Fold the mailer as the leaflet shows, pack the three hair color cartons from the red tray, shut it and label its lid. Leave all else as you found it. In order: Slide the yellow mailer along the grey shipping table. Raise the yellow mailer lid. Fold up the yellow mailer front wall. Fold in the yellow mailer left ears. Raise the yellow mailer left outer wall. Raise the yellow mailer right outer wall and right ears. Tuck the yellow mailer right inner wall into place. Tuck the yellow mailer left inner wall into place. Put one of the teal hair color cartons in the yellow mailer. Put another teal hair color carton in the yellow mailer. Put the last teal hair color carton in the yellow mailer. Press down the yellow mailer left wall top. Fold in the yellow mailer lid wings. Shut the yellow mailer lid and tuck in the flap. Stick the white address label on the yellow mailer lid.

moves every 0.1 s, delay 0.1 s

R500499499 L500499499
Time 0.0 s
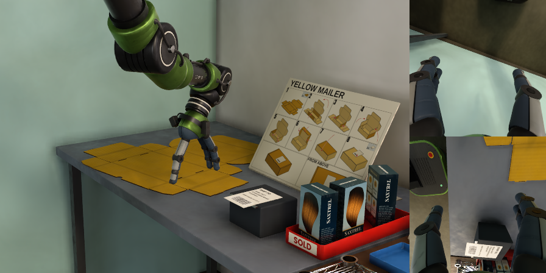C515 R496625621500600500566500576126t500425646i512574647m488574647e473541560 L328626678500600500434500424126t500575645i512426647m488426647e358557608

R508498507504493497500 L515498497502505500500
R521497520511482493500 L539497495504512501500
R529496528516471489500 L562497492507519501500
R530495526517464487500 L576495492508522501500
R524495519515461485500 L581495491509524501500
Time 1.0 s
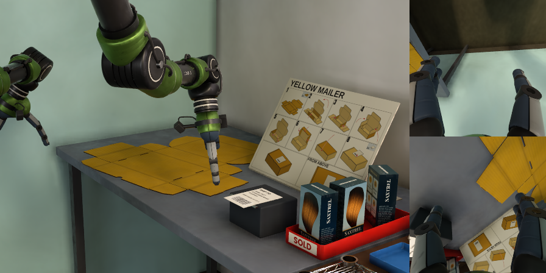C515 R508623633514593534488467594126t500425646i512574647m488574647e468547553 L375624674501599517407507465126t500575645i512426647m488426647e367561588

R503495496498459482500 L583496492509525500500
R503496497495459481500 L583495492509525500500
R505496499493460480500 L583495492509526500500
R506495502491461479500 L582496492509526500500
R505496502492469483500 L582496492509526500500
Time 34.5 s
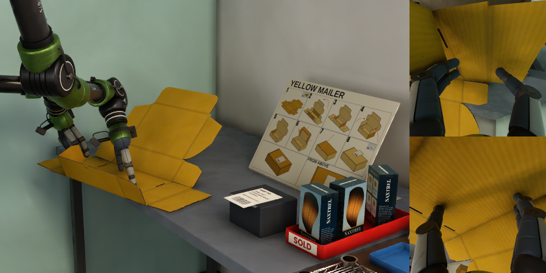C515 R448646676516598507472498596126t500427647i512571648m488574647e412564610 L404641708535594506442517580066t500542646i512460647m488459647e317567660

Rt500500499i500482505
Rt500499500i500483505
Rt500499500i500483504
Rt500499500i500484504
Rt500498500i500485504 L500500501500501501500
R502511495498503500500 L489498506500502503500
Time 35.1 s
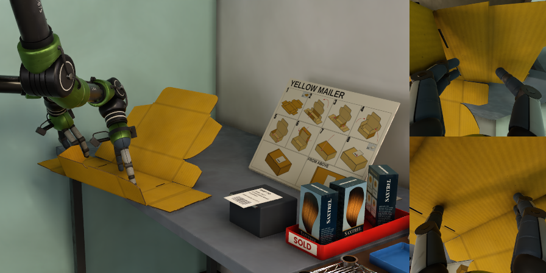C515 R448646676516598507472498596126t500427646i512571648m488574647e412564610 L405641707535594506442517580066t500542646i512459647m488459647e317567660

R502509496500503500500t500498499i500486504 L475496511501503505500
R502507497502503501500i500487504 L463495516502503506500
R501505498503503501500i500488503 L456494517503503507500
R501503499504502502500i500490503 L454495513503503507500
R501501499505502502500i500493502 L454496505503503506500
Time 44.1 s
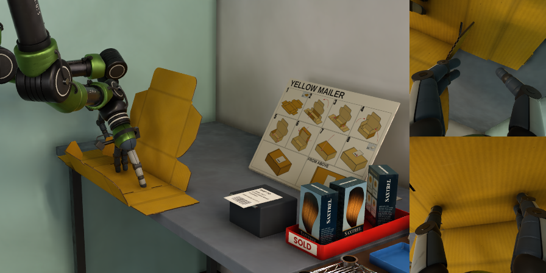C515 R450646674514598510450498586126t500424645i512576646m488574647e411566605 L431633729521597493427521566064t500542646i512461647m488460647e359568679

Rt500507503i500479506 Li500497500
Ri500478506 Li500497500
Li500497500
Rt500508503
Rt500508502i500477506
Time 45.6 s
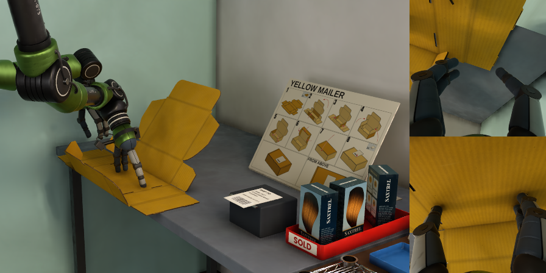C515 R450646674514598510450499586126t500424645i512576646m488574647e411566605 L412633737526596499433519572066t500542646i512458647m488459647e345570672

Ri500472507 L442508472516506491500
L443510471518505491500
Rt500510504 L445512472519504491500
Ri500471507 L449518474519503492500
L453525476519502492500
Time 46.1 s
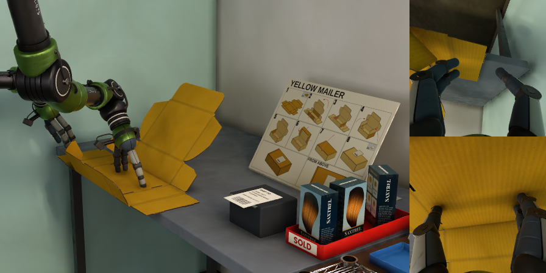C515 R450646674515598510450499586126t500424645i512576646m488574647e411566605 L388637727539590519440508580066t500542646i512459646m488459647e318565648

L460532480518500492500
Ri500470508 L468536484516500492500
L480540492513499493500
Ri500469508 L492543502510498494500
L504538510507498496500
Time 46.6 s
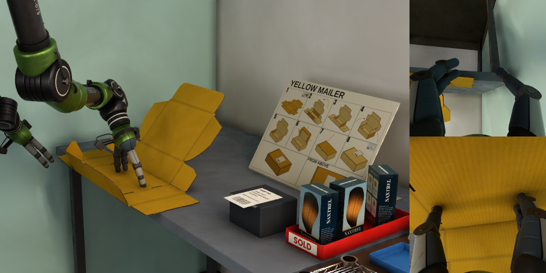C515 R450646674515598510450498587126t500424645i512576646m488574647e411566605 L374650721548579539440496580066t500542646i512459646m488459647e306557637

Rt500511504 L515527516504499497500
Ri500469507 L522515518
L526508519500501498500
Ri500468507 L522504516
L514502510
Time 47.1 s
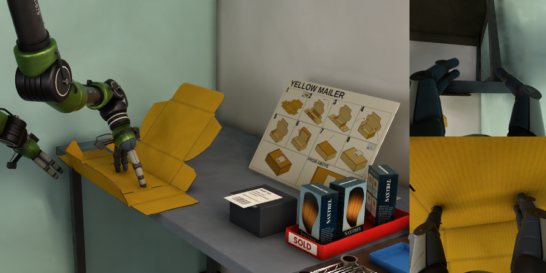C515 R450646674515598510450498586126t500424645i512575646m488574647e411566605 L381659727551575543440495580066t500542646i512459646m488459647e314562644

hold
Ri500467507
L501500500
Rt500512505
hold
Ri500467507
hold
Ri500466507 L502501500
Rt500512504
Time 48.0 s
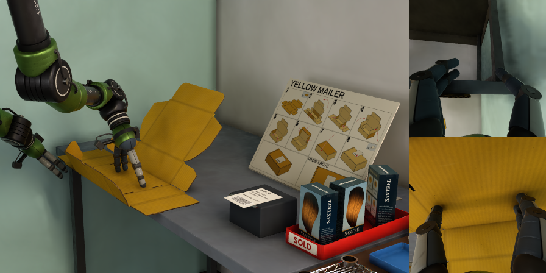C515 R450646674515598510450498587126t500425646i512575646m488574647e411566605 L383660729551575542440496580066t500542646i512459646m488459647e316564646

hold
L501500500
hold
Ri500465507
L501496500
L503483500
L505468500499501500500
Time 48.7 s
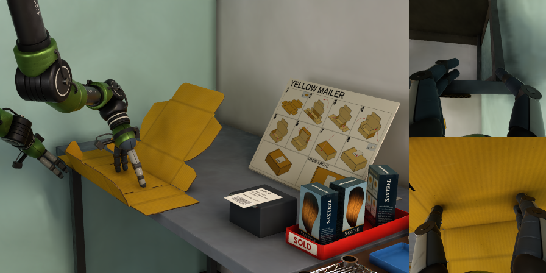C515 R450646674515598510450499587126t500425646i512575646m488574647e411566605 L383659729551575543440496580066t500542646i512459646m488459647e316564646

L507457499499502499500
L509452498498503498500
Ri500464507 L512452496497504498500
L515453493495505497500
Rt500511503 L520455489494507495500m500501500
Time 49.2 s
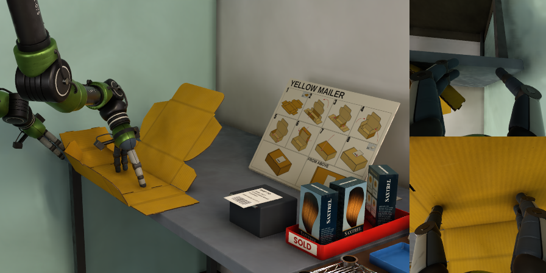C515 R450646674515598510450498587126t500425646i512575646m488574647e411566605 L386642728554575539443499582066t500542646i512459646m488459647e311561641

L523459485492508494500
L526463480491510493500
L527469476490511493500
L529475471491510494500m500499500
Ri500464507 L530482468491509495500
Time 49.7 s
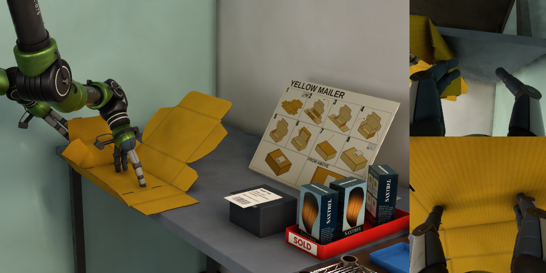C515 R450646674515598510450498587126t500426645i512574646m488574647e411566605 L395626720564573523454513588065t500542646i512459646m488461647e306558638

Rt500510504 L530491465490508498500m500498500
L530500464489508499500
L530510464487508501500m500499500
Rt500510504 L529518465486508502500
L526523468485508503500i500498501
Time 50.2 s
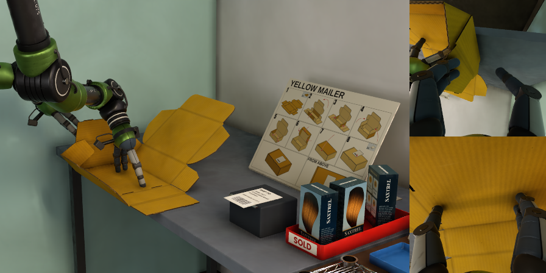C515 R450646675515598510450498587126t500425645i512574647m488574647e411566605 L407624706568574504465527590065t500542646i512461646m488459647e302559647

L523524473486507503500
L515518482i500496501
Rt500509504 L506509493497502501500i500495501
L493494509506497500500i500493502
L481483524513493499500i500491502
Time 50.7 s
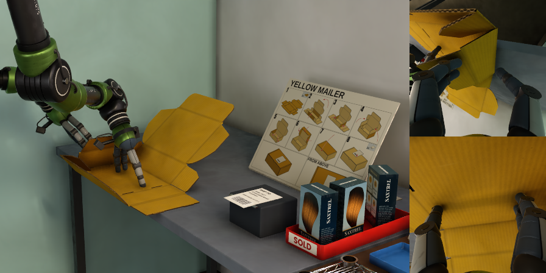C515 R450646675514598511450498586126t500425646i512573647m488574647e411566605 L413630698566574489471539587063t500542646i512464646m488459647e307562653

L472478535517491498500
L467479542518490498500i500494500
Rt500509503 L465490544516490499500
L464502545515490501500
L464515542514488505500i500499500
